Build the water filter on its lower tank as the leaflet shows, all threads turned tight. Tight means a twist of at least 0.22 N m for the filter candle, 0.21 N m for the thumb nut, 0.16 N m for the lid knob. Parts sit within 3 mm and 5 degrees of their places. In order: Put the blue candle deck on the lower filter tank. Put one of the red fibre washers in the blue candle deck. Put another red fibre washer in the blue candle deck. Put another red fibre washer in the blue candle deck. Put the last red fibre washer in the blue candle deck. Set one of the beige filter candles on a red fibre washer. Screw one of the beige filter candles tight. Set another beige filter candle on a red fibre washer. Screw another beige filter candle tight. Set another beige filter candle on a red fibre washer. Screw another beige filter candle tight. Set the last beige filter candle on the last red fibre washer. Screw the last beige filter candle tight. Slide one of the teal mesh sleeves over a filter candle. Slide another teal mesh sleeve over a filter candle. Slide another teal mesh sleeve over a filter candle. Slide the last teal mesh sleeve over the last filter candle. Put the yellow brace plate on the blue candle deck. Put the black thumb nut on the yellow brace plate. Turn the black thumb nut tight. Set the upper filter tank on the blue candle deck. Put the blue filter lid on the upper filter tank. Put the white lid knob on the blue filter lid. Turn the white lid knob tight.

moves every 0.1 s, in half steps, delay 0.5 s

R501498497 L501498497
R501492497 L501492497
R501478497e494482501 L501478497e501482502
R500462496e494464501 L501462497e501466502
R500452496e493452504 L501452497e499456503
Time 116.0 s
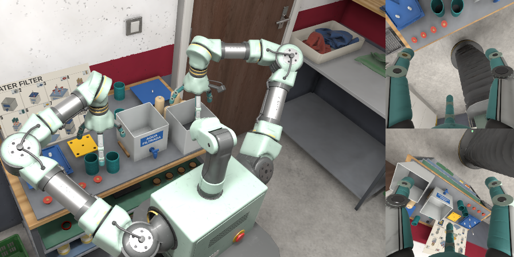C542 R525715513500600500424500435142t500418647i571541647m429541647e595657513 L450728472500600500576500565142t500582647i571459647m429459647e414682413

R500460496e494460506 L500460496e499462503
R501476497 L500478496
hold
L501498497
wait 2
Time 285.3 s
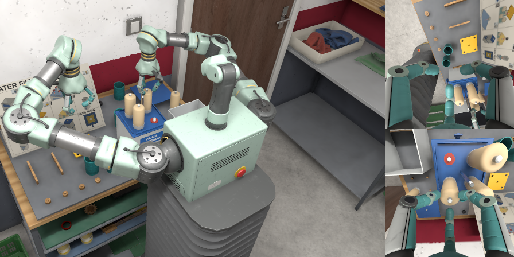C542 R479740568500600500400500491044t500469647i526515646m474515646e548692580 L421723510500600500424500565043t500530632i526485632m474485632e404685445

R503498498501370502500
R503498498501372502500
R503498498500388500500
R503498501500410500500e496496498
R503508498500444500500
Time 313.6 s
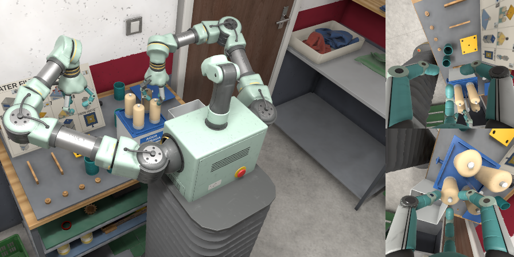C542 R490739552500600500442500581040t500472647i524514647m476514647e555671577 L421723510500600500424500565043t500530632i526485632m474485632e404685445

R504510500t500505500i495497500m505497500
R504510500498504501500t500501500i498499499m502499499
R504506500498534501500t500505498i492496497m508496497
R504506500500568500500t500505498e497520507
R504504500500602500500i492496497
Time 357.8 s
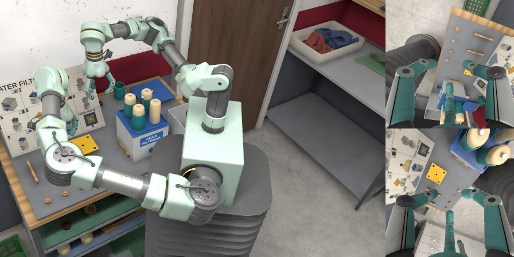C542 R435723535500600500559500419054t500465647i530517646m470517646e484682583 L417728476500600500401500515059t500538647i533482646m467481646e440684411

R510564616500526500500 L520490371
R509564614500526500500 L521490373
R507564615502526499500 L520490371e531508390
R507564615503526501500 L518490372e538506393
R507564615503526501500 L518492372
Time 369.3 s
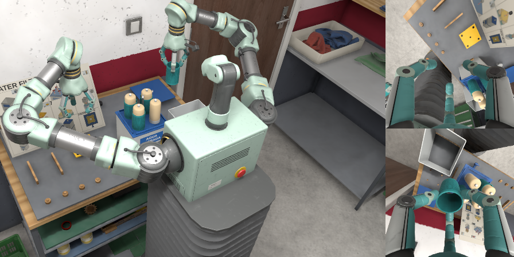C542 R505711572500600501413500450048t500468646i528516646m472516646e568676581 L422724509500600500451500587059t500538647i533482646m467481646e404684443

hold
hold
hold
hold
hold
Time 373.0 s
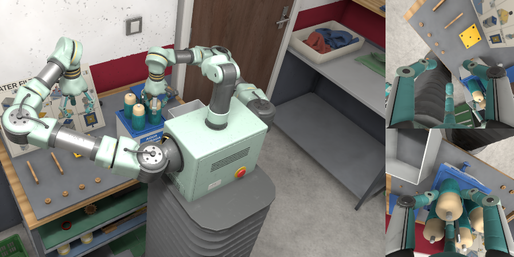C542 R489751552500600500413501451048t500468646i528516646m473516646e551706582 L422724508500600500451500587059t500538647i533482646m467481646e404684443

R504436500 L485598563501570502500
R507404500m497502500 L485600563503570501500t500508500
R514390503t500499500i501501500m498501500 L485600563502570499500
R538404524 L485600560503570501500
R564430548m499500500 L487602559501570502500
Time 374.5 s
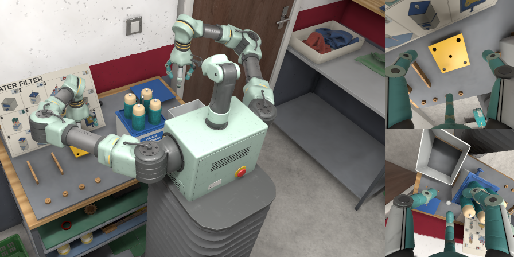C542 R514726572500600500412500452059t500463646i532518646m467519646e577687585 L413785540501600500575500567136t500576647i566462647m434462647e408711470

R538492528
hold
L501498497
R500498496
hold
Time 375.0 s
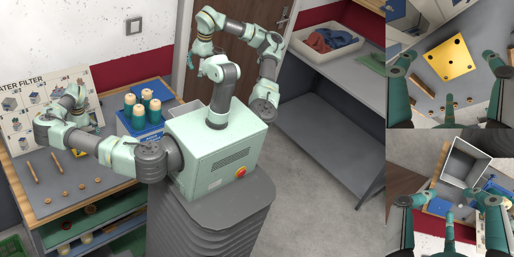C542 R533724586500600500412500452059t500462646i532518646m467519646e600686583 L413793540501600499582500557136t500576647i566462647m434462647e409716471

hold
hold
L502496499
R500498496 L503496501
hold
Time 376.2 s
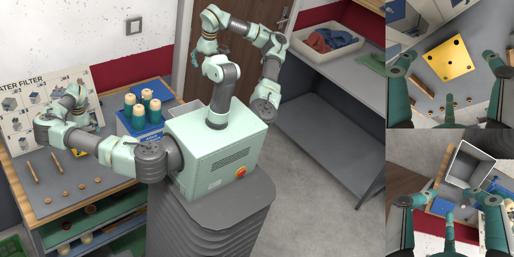C542 R538724590500600500412500452059t500462646i532518646m467519646e605685582 L413792540501600500582500557136t500576647i566462647m434462647e409716472

R501496497 L501528497t500491501i489507502m512507502
Lt500496499i497502499m503502499
L501506497t500492499i497501499m503502499
Lt500494499i504496499m496497499
Lt500493499i504497499
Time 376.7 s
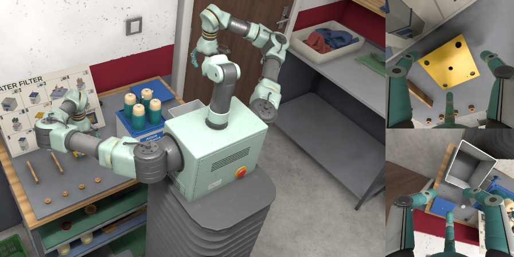C542 R538724590500600500412500452059t500462646i532518646m467519646e605685582 L413800540500600501582499557128t500573647i562464648m438464648e410720472

L501498497500502500500t500502501i495503501m506503501
Lt500497501i484509501m517509501
Lt500490501i475514501m525514500
L501492497t500488500i476512500m523512499
L501468497m523510500
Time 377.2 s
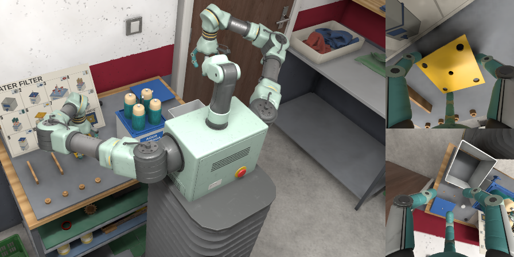C542 R538723590500600500412500452059t500462646i532518646m467519646e605685582 L413804540500600501582499557118t500562647i561465647m440466647e411723472

L501436497
L501404497i477509500m522508500
L501384497
L502374499m523508500
L502372499e496434500
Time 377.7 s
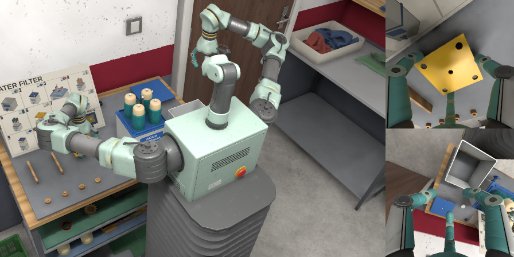C542 R538723590500600500412500452059t500462646i532518646m467519646e605685582 L413804540500600501583499556110t500560647i558470647m444470647e411723472

L503374498e499436503
L509374499
L524376502
L541382506
L563396511i476508500
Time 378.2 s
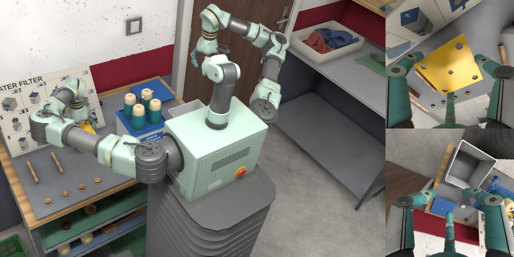C542 R538723590500600500412500452059t500462646i532518646m467519646e605685582 L413781540500600501582499557110t500560647i558470647m444470647e408710470

L579408515
L596424519498502501500
L604434521
L610442522500502500500
L610444522
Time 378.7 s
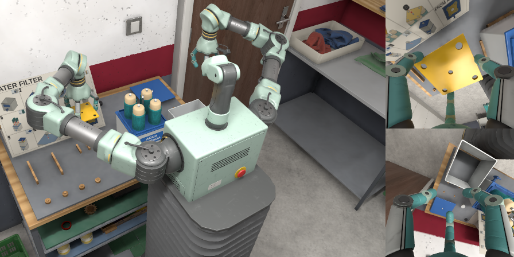C542 R538723590500600500412500452059t500462646i532518646m467519646e605685582 L417754541500600501583499556110t500560647i558470647m444470647e408695470

L610446522
L610444522i476508500m524507500
L611446521499502498500
L610450519e558476561
L606474520e555494560
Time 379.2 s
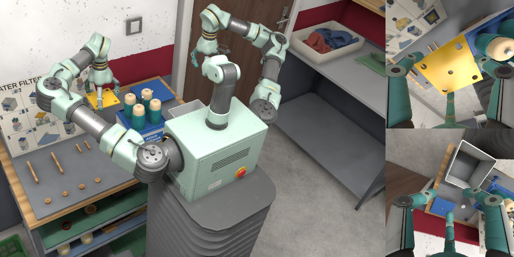C542 R538723590500600500412500452059t500462646i532518646m467519646e605685582 L439738546500600500583500556110t500560647i558470647m444470647e415684478

L598504518
L568536512
L536550506i475507500
L512540500
hold
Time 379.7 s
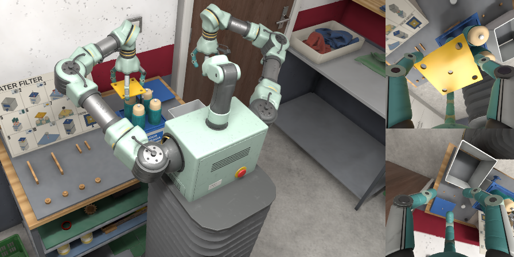C542 R538723590500600500412500452059t500462646i532518646m467519646e605685582 L464727552500600500584500555110t500560647i558469647m444470647e426676491

L500502496502502499500
hold
hold
hold
hold
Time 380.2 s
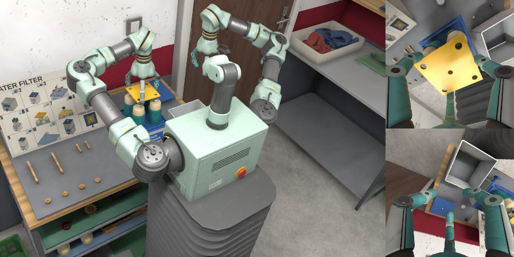C542 R538723590500600500412500452059t500462646i532518646m467519646e604685582 L476734555500600500584500555110t500560647i558469647m444470647e432681499

L497498495
L495498496
L497498495
Li474507500m525507500
hold
hold
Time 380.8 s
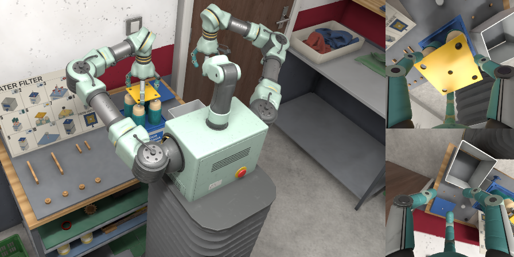C542 R538723590500600500412500452059t500462646i532518646m467519646e605685582 L476734554500600500584499554110t500560647i558469647m444470647e432682499

L502504496i475507500m525506500
L503510498501502502500
L503512498
L501510497
L501510497
L500512496
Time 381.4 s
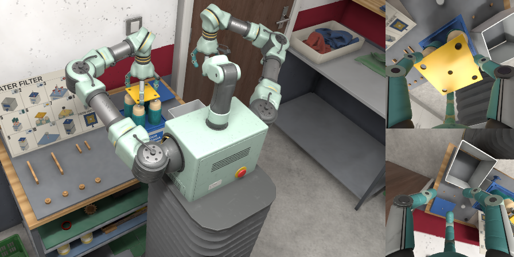C542 R538723590500600500412500452059t500462646i532518646m467519646e605685582 L476735554500600500584499554110t500559647i558468647m444469647e432682499

L500512496
L500512496
L501512497t500492501
L501512497
L501508497
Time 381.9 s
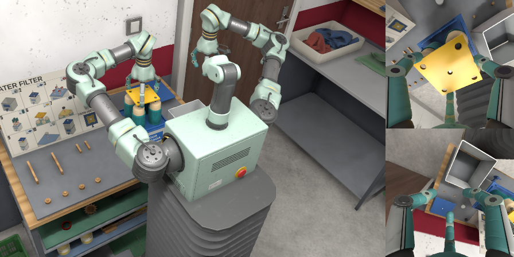C542 R538723590500600500412500452059t500462646i532518646m467519646e605685582 L476738554500600501585500553110t500559647i558468647m444469647e432683500

Lt500492500i473507500
Li474507500
hold
hold
Lt500496500i487504501m513504501
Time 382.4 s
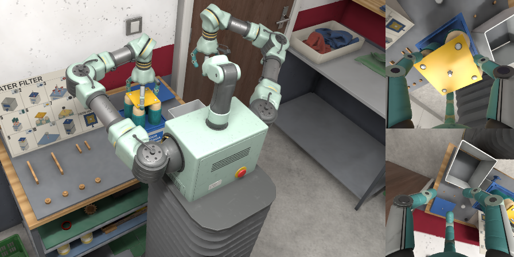C542 R538723590500600500412500452059t500462646i532518646m467519646e605685582 L476741554500600500585500553110t500559648i558468647m443468647e431686500

Lt500501500i500501500m501500500
Lt500502500i501499500m499499500
Lt500503500i502499500m498499500
Lt500503500i503498500m497498500
L500494496500502500500t500510500i506495500m493495500
L500474496t500512500i508494500m491494500
L500448496t500502499i496501500m503501500
L500434496502500499500t500486499i490505500m510505500
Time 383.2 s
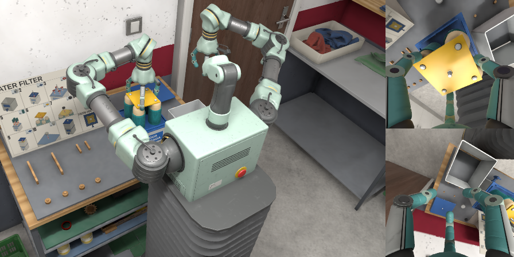C542 R538723590500600500412500452059t500462646i532518646m467519646e604685582 L476741554500600500585500553113t500560648i559467647m442468647e431686500

L500436496t500486499m510505500
L500458496i491505499m509505499
L500478496i490506500m510505500
Li490506500m510506500
Lt500498500i489506500m511506500
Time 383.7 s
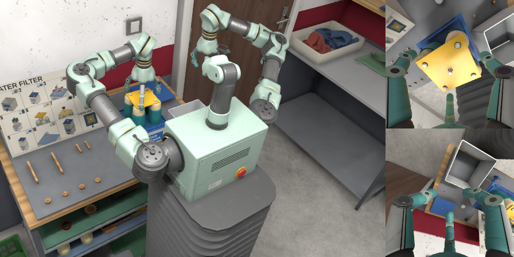C542 R538723590500600500412500452059t500462646i532518646m467519646e605685582 L476739554500600500585500553133t500571648i567462647m434463647e432683500

L499498498t500495500i490506500m510506500
Lt500493500i490506500m510506500 B500500499
Lt500492500i490506500m510506500 B500500495
Lt500492500i490506500m510506500 B500500487
Lt500489500i490506500m511506500 B500500476
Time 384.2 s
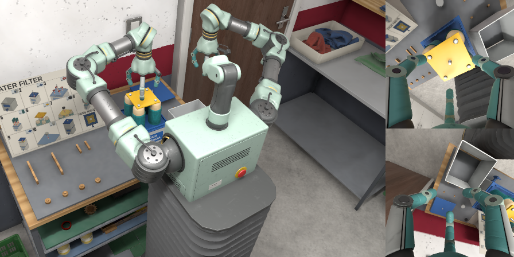C542 R538723590500600500412500452059t500462646i532518646m467519646e605685582 L476729554500600501585500553097t500557647i549472647m451472647e433678498

Lt500488500i494503500m506503500 B500500465
Lt500488500i495502500m505503500 B500500456
Lt500497500i498501500 B500500448
Lt500495498i491506497m509506497 B500500440
Lt500495500i498501500m502501500 B500500433
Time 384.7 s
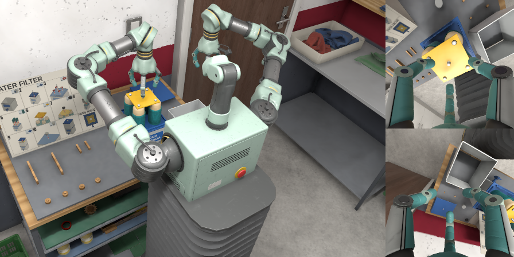C542 R540723590500600500412500453059t500462646i532518646m467519646e607685581 L478729555500600501586500551069t500548647i534480647m466480647e434678500

Lt500493498i494504498m506503498 B500500427
Lt500499500i502499501m497498501 B500500423
Lt500499500i502499501 B500500420
Lt500500501 B500500418
B500500418
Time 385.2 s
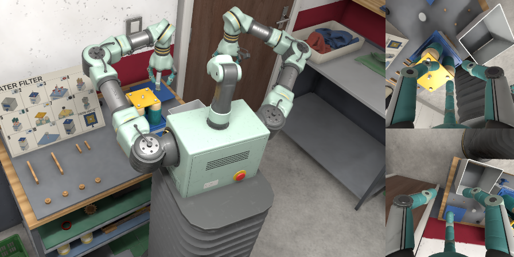C542 R559723589500600500406500467059t500462646i532518646m467519646e627685569 L493729564500600501592500538049t500535647i527484647m473485647e443678518

B500500419
B500500422
B500500425
B500500431
B500500437
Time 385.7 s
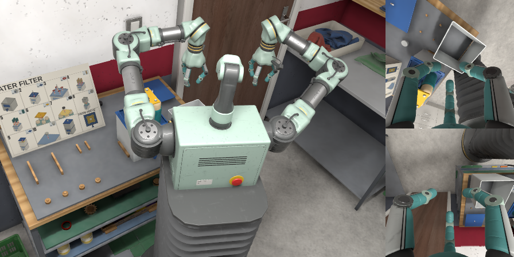C542 R599723578500600500400500497059t500462646i532518646m467519646e655685540 L528729574500600500600500508042t500530646i525486646m475486646e464678544

B500500445
B500500453
B500500462
B500500472
B500500483
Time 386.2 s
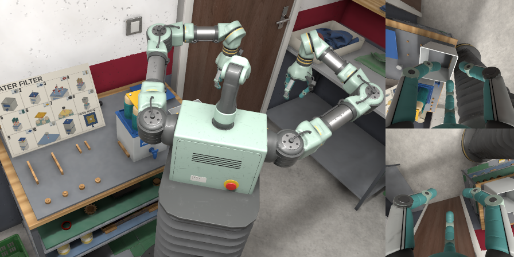C542 R631723557500600500403500525059t500462646i532518646m467519646e674685506 L561729574500600500598500480043t500530646i525486647m475485646e491678563

B500500493
hold
hold
hold
hold
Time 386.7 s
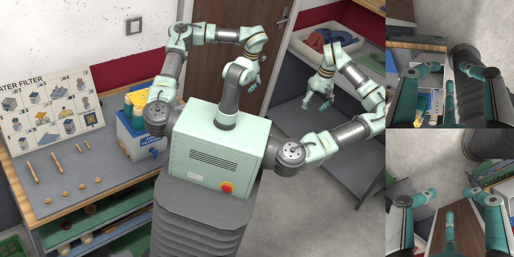C542 R646723542500600500409500540059t500462646i532518646m467519646e680685484 L580729569500600500593500464043t500530646i525486647m475485646e509678570

hold
L475506506500478500500
L448516515500454500500
L415526526498426501500
L398532532499408503500
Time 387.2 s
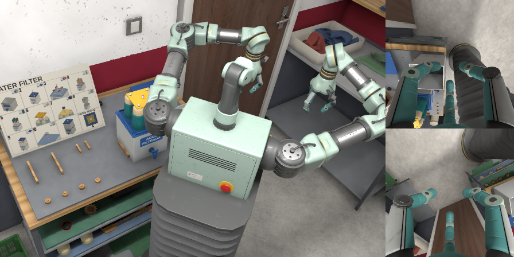C542 R647723541500600500409500541059t500462646i532518646m467519646e680685482 L581729569501600500593500463043t500530646i525486647m475485646e511678570

L384538536499394503500
L379540536500388504500
L377542537500386504500e392558503
L379542536500384504500e396554495
L377542537502384503500e397554488
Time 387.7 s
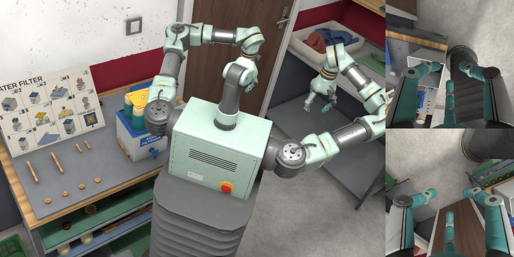C542 R647723540500600500409500541059t500462646i532518646m467519646e680685482 L574732571500600500599500486043t500530646i525486647m475485646e503680572

L377542537502384503500
L377542537503384505500
L377542537503384505500
L379542539503384505500
L379540539503386505500
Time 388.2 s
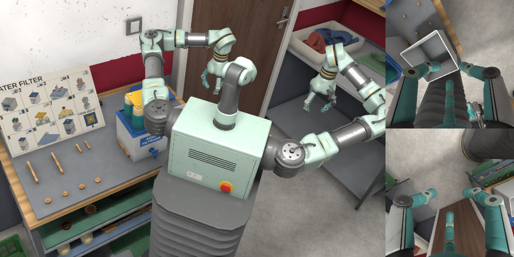C542 R647723540500600500409500541059t500462646i532518646m467519646e680685482 L548741580498600499575502566043t500530646i525486647m475485646e479691573

L379542539504386507500
L379542536504386507500
L379542536507384507500
L379540536507384507500
L379540539507384507500
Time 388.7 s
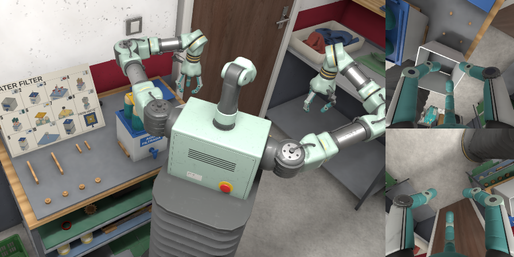C542 R646723541500600500409500541059t500462646i532518646m467519646e680685482 L520751589496600498494502600043t500530646i525486647m475485646e456702567

L379542539509386506500
L380542538509386506500
L380542538510386508500
L380540538510386508500
L379540536510386508500
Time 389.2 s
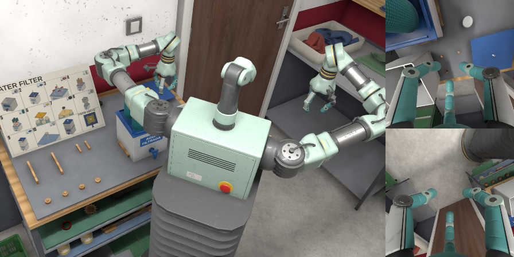C542 R646723541500600500409500541059t500462646i532518646m467519646e680685482 L495760597494600497424497564043t500530646i525486647m475485646e440709557

L382540537510386508500
L380540538511384510500
L382540537511386510500
L385540535512390509500
L396540526512406509500
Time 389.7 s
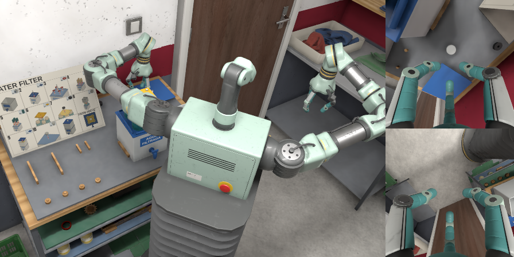C542 R646723541500600500409500541059t500462646i532518646m467519646e680685482 L465771607491600496405491471043t500530646i525486647m475485646e432715550

L410540517510424508500
L427546500506452506500
L441550487504476502500
L450552479
L456546478
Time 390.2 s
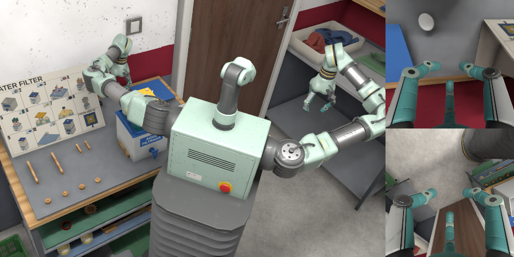C542 R646723541500600500409500541059t500462646i532518646m467519646e680685482 L441780615490599494456490411043t500530646i525486647m475485646e432720549

L473530483
hold
L500500496
hold
hold
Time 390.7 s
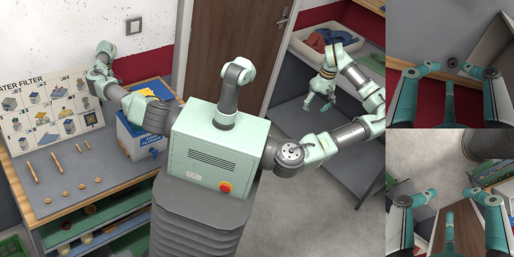C542 R646723541500600500409500541059t500462646i532518646m467519646e680685482 L421793616488599494500494400043t500530646i525486647m475485646e434725549

hold
hold
L502496496
L504494495
hold
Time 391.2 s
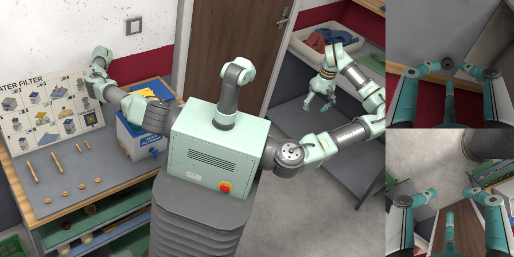C542 R646723541500600500409500541059t500462646i532518646m467519646e680685482 L417797615488599495500495400043t500530646i525486647m475485646e433727548

L504494495
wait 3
L500512500
L501526502501500502500
L501532502t500497499i495503499m504502499
L500528500t500498500i499500500m501501500
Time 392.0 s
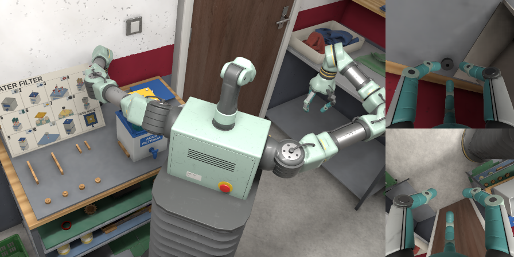C542 R646723541500600500409500541059t500462646i532518646m467519646e680685482 L418797614488599495500495400043t500530646i525486647m475485646e433727548

L502524499t500496499i495503498m504503499
L501520497t500498501i498501501m501501501
L502512496t500491501i497502501m508504501
Lt500497501i498501501m503501501
Lt500495500i496503500m504502500
Lt500499500i495503500m501501500
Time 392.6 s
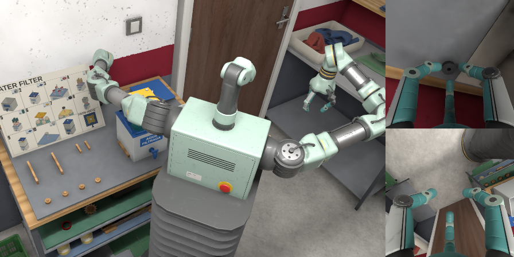C542 R646723541500600500409500541059t500462646i532518646m467519646e680685482 L418802615487599495500495400038t500528646i523487646m476486646e435729549

Lt500495498i495503498m506504498
L501494497t500491496i490506495m511507495
L503474498t500489495i489507493m514507493
L512450500t500492497i491505496m511506495
L531428509t500492497m510506495
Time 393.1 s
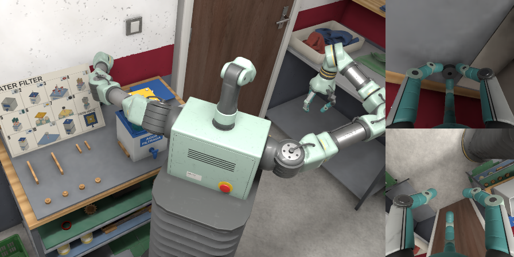C542 R646723541500600500409500541059t500462646i532518646m467519646e680685482 L418805615488599495500495400029t500522647i520488647m481489647e437731550

L552416515
L557402517i491505496m509506496
L557390512500504500500
L566394497499512498500
L580404482499520498500
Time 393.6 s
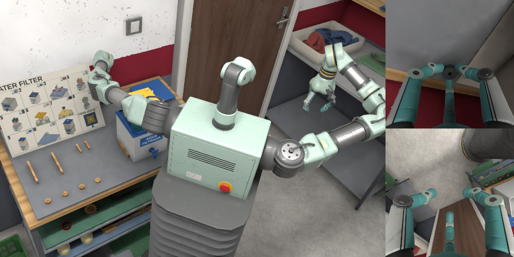C542 R646723541500600500409500541059t500462646i532518646m467519646e680685482 L418802615487599495500495400026t500520646i519489646m482489646e435729549

L596420469499526498500i490506495m510507495
L606428466499530498500t500491496i489507494m511508494
L610432466499530498500t500489496i488508494m513508494
L611434467499532498500t500489495i487508494m513508493
L611434467499532498500
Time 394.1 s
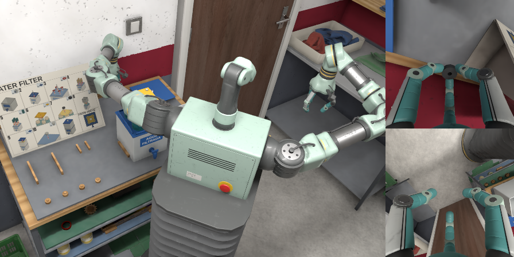C542 R646723541500600500409500542059t500462646i532518646m467519646e680685482 L430781619487599495497495400026t500520646i519489646m482489647e433720550

L611434467499532498500
L610434466499530498500
L608432467502530499500e534460533
Re499500503 L608434467500530500500t500492497i492505496m509506496e540452534
L608432467500532500500e549450538
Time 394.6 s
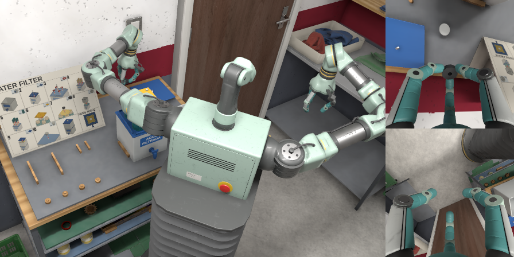C542 R646723541500600500409500541059t500462646i532518646m467519646e680685482 L453764612487599498475495403025t500520647i518489646m482489646e431714549

L610434466499532498500e554456539
L610434466499532498500e562450540
L608434467500532500500e565446538
L608434467500530500500
L608432467500530500500
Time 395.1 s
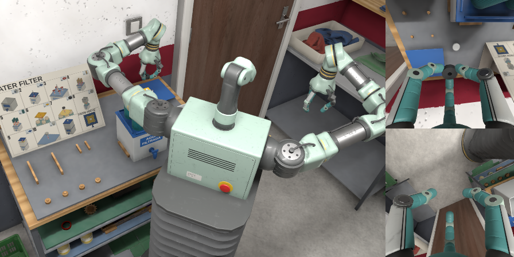C542 R646723541500600500409500541059t500462646i532518646m467519646e680685482 L478750606488599502452495412025t500520646i518489646m483489646e437706555

L608434467500532500500e584440531
L607436468501532502500
L602436468501530502500
L588444472501526502500
L570456476500520500500
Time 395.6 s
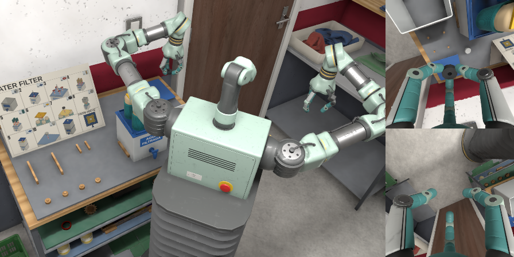C542 R646723541500600500409500541059t500462646i532518646m467519646e680685482 L500737599488599504434495425026t500520646i519489646m482489646e450695563

L540474485500512500500
hold
L501496497
L497498499
Li491506496m508507496
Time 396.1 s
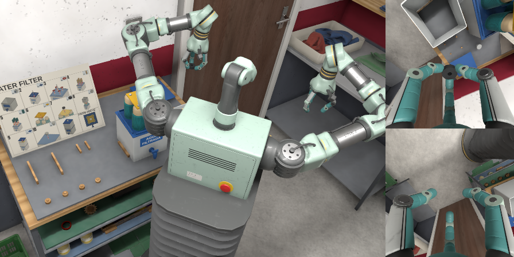C542 R647723541500600500409500541059t500462646i532518646m467519646e680685482 L526722592488599508417494445026t500520646i519489646m482489646e468682568

hold
B500500505
B500500514
B500500525
B500500534
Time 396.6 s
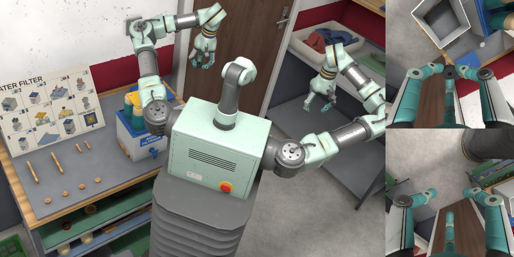C542 R647723541500600500409500541059t500462646i532518646m467519646e680685482 L532719591488599508414494449026t500520646i519489646m482489646e473679569

L495498499 B500500543
B500500552
B500500560
B500500567
B500500572
